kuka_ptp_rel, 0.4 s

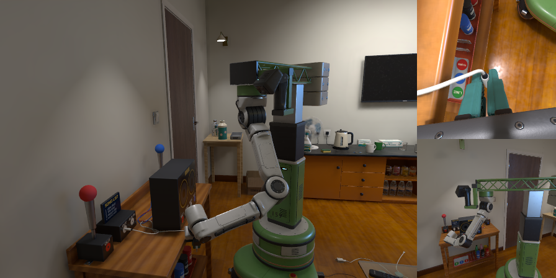R joints -60 44 101 83 -74 -84 -75, 667 -78 703, -34 -36 -87, -73 68 0, 10. Torso joints 438. Base. Camera 1359 617 1376, -74 -64 -20, -65 76 -3

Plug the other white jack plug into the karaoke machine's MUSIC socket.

PTP_REL {A1 -0.84, A2 0.45, A3 0.28, A4 1.17, A5 -0.03, A6 -0.45, A7 -0.13}
GRIP(0.0)
